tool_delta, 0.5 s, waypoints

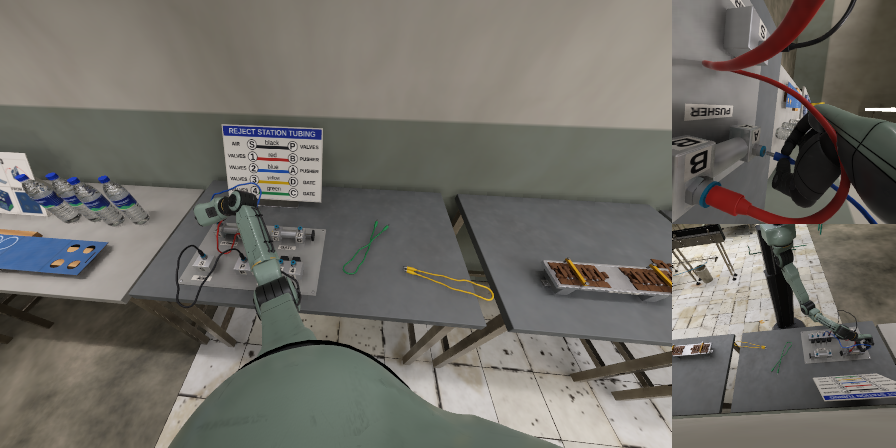R -488 642 630, -37 60 71, -89 0 -46, 0, tips 22 42 129, 25 66 131, 8 54 76, -14 52 67. Base. Head -15 48. Camera 737, 0 74 67, 100 0 0

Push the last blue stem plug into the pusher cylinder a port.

R505500504499500499500t501512494i502488493m500500500r500500500 B500500500
